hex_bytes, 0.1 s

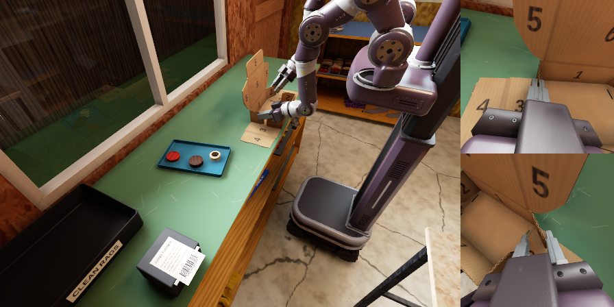R 218 591 1134, -61 76 -20, -31 0 95, 36. L 119 593 881, -74 48 47, 53 0 85, 2. Base. Camera 648, -3 68 73, 100 4 0

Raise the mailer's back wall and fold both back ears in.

80D77A80D6FA7C29409DE800800800800800800F6A800800800
